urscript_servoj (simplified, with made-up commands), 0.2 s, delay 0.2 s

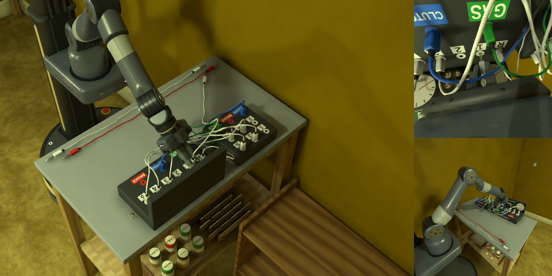R joints 11 48 67 31 33 -47, 728 -66 895, 60 17 -78, -26 96 0, 13. Torso joints 421. Base. Camera 1470 -730 2144, -47 46 -75, 68 73 2
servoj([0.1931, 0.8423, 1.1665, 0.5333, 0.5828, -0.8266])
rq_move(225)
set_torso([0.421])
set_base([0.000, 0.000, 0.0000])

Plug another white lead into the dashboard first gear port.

servoj([0.1921, 0.8615, 1.1775, 0.5488, 0.5588, -0.8465])
rq_move(255)
set_base([0.000, 0.000, -0.0002])
